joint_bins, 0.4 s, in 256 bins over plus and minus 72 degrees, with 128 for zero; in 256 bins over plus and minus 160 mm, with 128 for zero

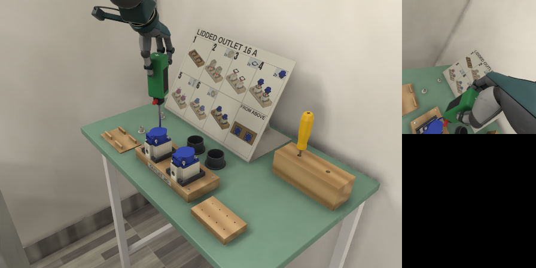R joints 52 39 109 -6 2, 424 -446 271, 2 1 -100, 59 -81 0, 36, tips 16 21 124, 23 70 126, 6 73 125. Torso joints 838. Base. Camera -371 -174 608, 75 -38 -54, -44 -90 1

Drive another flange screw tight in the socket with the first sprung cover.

128 126 129 130 129 56 128 128 128 128 128 128 128 128 128 128 128 128 128
